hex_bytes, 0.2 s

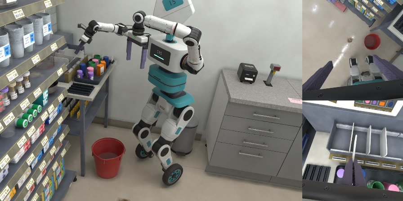R -485 735 1930, -50 86 5, 12 1 99, 3. L -25 571 1444, 0 100 0, -62 0 78, 128. Base. Camera 952, 6 49 87, 99 -12 0

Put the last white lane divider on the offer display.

8FAA3987E800800800FFF800800800800800800000800800800
